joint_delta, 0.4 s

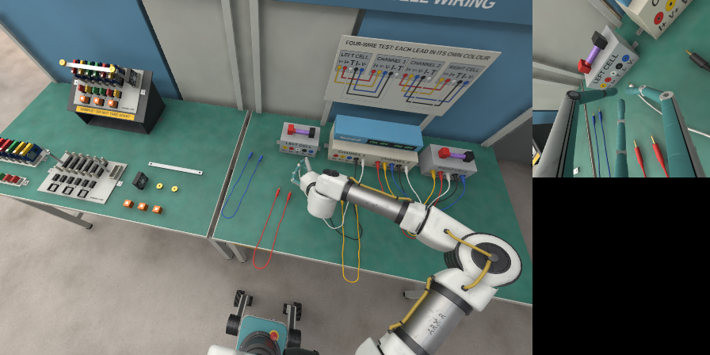R joints 126 37 -114 110 -130 50 78, 742 -40 87, 78 23 -59, -56 -17 -81, 17, tips 0 -15 200, 13 8 199, -13 8 199. Torso joints 190. Base. Camera 231 7 889, 47 10 -88, 20 -98 0

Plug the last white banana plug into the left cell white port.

R442497496504419505548501t500500500i500500500m499501500 B500500500
